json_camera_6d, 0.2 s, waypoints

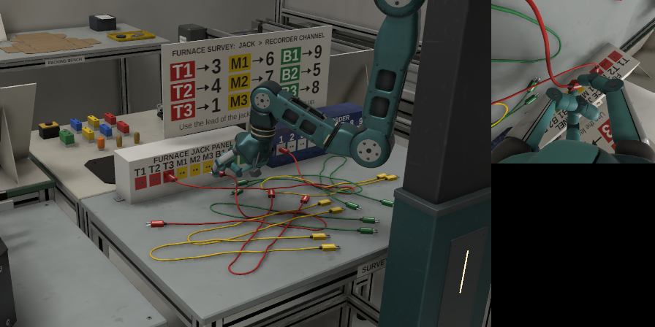R -59 25 1598, -67 55 50, -65 -76 -4, 25, tips 0 29 106, 15 8 151, -14 8 150. Base. Camera 730, 3 -92 -39
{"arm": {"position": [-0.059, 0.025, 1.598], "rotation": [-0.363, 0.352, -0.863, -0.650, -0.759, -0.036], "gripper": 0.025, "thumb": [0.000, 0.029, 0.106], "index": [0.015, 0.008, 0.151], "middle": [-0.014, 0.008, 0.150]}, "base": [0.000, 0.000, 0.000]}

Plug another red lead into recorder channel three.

{"arm": {"position": [-0.010, 0.007, 1.630], "rotation": [-0.459, 0.333, -0.824, -0.620, -0.784, 0.028], "gripper": 0.010, "thumb": [0.000, 0.029, 0.106], "index": [0.000, 0.000, 0.142], "middle": [0.001, -0.001, 0.141]}, "base": [0.000, 0.000, 0.000]}
